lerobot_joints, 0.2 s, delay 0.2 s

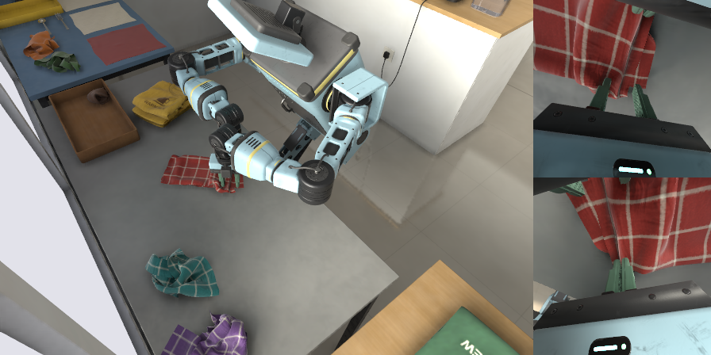R joints 123 10 -93 105 89 -87 45, 413 30 17, -1 0 -100, 77 -64 0, 2. L joints 120 32 -88 107 87 -92 -55, 483 113 23, 0 1 -100, -76 65 1, 39. Torso joints 311. Base. Camera 845 805 954, -39 -52 -76, -80 60 0
{"right_j1.pos": 123.2, "right_j2.pos": 9.6, "right_j3.pos": -93.4, "right_j4.pos": 104.9, "right_j5.pos": 89.4, "right_j6.pos": -86.8, "right_j7.pos": 45.0, "right_grip.pos": 2, "left_j1.pos": 119.6, "left_j2.pos": 31.7, "left_j3.pos": -87.9, "left_j4.pos": 107.3, "left_j5.pos": 87.2, "left_j6.pos": -91.6, "left_j7.pos": -54.7, "left_grip.pos": 35, "t1.pos": 311.3, "forward.pos": 0.0, "left.pos": 0.0, "turn_left.pos": 0.0}

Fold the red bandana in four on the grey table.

{"right_j1.pos": 123.2, "right_j2.pos": 9.5, "right_j3.pos": -93.4, "right_j4.pos": 104.9, "right_j5.pos": 89.4, "right_j6.pos": -86.8, "right_j7.pos": 45.0, "right_grip.pos": 3, "left_j1.pos": 119.6, "left_j2.pos": 32.8, "left_j3.pos": -87.7, "left_j4.pos": 109.0, "left_j5.pos": 87.4, "left_j6.pos": -91.8, "left_j7.pos": -54.1, "left_grip.pos": 35, "t1.pos": 311.3, "forward.pos": 0.0, "left.pos": -0.1, "turn_left.pos": 0.0}
